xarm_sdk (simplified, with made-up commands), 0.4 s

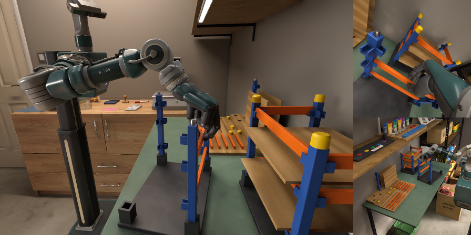R 600 -521 202, 1 -3 -100, 98 -20 1, 4, tips 15 38 125, 23 56 125, 6 56 125, -10 43 56, -22 42 51. Base. Camera 569 -986 400, -7 95 -31, 100 6 -2
arm.set_servo_cartesian([600.2, -520.6, 201.8, 179.2, 1.3, 78.6])
arm.set_gripper_position(31)
arm.move_thumb(14.9, 37.7, 124.5)
arm.move_index(23.5, 56.0, 125.4)
arm.move_middle(6.1, 56.4, 125.0)
arm.move_ring(-9.7, 42.8, 55.6)
arm.move_little(-22.0, 41.7, 50.6)
base.move(0.0, 0.0, 0.0)

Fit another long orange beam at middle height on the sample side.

arm.set_servo_cartesian([600.3, -520.5, 201.8, 179.3, 1.3, 78.6])
arm.set_gripper_position(94)
arm.move_thumb(14.8, 33.9, 124.8)
arm.move_index(23.6, 60.5, 125.5)
arm.move_middle(6.0, 60.8, 125.2)
arm.move_ring(-9.8, 41.9, 56.6)
arm.move_little(-22.0, 40.8, 51.6)
base.move(-0.1, 0.1, 0.0)
